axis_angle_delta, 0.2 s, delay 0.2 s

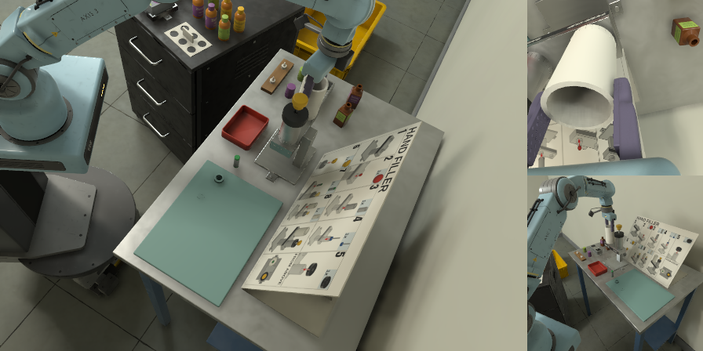R 713 16 1036, 0 0 -100, 60 80 0, 54. Base. Camera 480 -621 1689, 13 50 -86, 99 -2 14

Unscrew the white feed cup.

position: -2.3 0.4 0.0; rotation: 0.01 0.00 1.00 51.9; gripper: 4.4
base: 0.0 0.0 0.0
